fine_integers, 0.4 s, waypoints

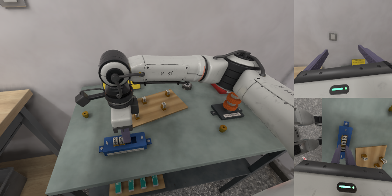R 402 -46 63, 0 1 -100, 99 -17 0, 17. L 480 262 462, 94 -32 -7, -30 -93 22, 128. Base. Head -20 41. Camera 149 -29 453, 70 -26 -66, -34 -94 0
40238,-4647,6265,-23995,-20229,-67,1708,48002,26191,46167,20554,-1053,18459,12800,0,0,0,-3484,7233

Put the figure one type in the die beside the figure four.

40201,-4721,5179,-23992,-20232,-66,12,47997,26194,46167,20555,-1052,18460,12800,-8,0,-1,-3468,7233
